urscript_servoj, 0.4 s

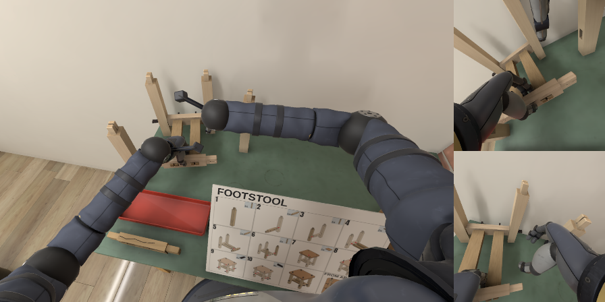R joints 63 27 -80 97 21 -85 112, 616 -89 201, 25 20 -95, 80 -59 9, 54, tips 15 12 124, 24 81 126, 6 81 125, -10 40 66, -21 39 60. L joints 33 16 -49 89 15 -66 40, 571 28 93, -1 -10 -100, -98 19 -1, 18, tips 15 -29 124, 24 -62 125, 5 -62 126, -11 -42 56, -22 -42 51. Torso joints 755. Base. Head -14 54. Camera 122 -17 717, 58 -14 -80, -24 -97 0
servoj([1.0996, 0.4784, -1.4003, 1.6980, 0.3656, -1.4870, 1.9466]) # right
rq_move(112) # right
set_thumb([0.015, 0.012, 0.124]) # right
set_index([0.024, 0.081, 0.126]) # right
set_middle([0.006, 0.081, 0.125]) # right
set_ring([-0.010, 0.040, 0.066]) # right
set_little([-0.021, 0.039, 0.060]) # right
servoj([0.5684, 0.2708, -0.8548, 1.5461, 0.2699, -1.1590, 0.7037]) # left
rq_move(206) # left
set_thumb([0.015, -0.029, 0.124]) # left
set_index([0.024, -0.062, 0.125]) # left
set_middle([0.005, -0.062, 0.126]) # left
set_ring([-0.011, -0.042, 0.056]) # left
set_little([-0.022, -0.042, 0.051]) # left
set_torso([0.755])
set_base([0.000, 0.000, 0.0000])
set_head([-0.2377, 0.9351])

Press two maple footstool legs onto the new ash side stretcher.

servoj([0.9639, 0.7852, -1.3803, 2.0350, 0.2582, -1.4256, 2.1318]) # right
rq_move(111) # right
servoj([0.5760, 0.2624, -0.8550, 1.5484, 0.2620, -1.1820, 0.7104]) # left
rq_move(245) # left
set_thumb([0.018, -0.057, 0.113]) # left
set_index([0.022, -0.052, 0.122]) # left
set_middle([0.006, -0.051, 0.121]) # left
set_ring([-0.011, -0.043, 0.056]) # left
set_little([-0.021, -0.041, 0.052]) # left
set_base([0.000, 0.000, -0.0003])
